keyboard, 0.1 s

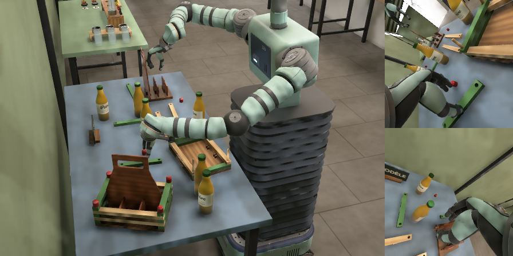R -166 777 1697, 0 100 0, -87 0 49, 33, tips 13 16 104, 18 62 105, 3 62 105. L -182 959 1322, -19 98 -3, 18 0 -98, 44, tips 13 -11 105, 18 -68 106, 3 -67 106. Base. Camera 1019, 0 54 84, 100 1 0

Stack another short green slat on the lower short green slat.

L> w1
